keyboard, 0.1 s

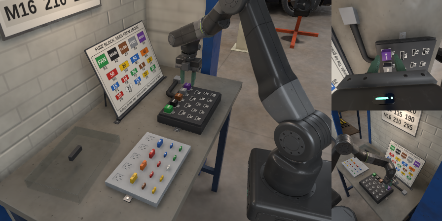R 99 590 1070, 0 100 0, 90 0 -44, 40. Base. Camera 653, 0 58 82, 100 1 0

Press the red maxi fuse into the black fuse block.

> a7 r4 s19
